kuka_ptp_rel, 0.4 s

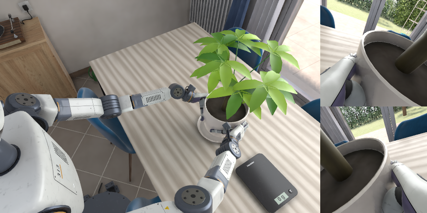R joints 80 14 -122 45 -133 -8 -53, 791 -27 127, 17 81 -56, 98 -21 -1, 96, tips 7 -35 107, 16 130 107, 2 125 113, -13 120 113, -28 116 93. L joints 49 8 -27 46 63 -35 26, 789 53 126, 16 -82 -55, -98 -21 2, 96, tips 9 33 109, 16 -132 105, 1 -128 112, -13 -121 113, -28 -118 91. Torso joints 723. Base. Camera 303 -354 979, 25 54 -80, 87 -49 -5

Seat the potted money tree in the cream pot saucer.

R: PTP_REL {A1 -4.54, A2 -3.67, A3 1.17, A4 -6.59, A5 -0.13, A6 -1.69, A7 -2.01}
L: PTP_REL {A1 -0.87, A2 -0.70, A3 2.25, A4 -5.59, A5 6.70, A6 2.18, A7 -10.27}
SET_base({forward 0.0, left -0.4, turn_left 0.02})
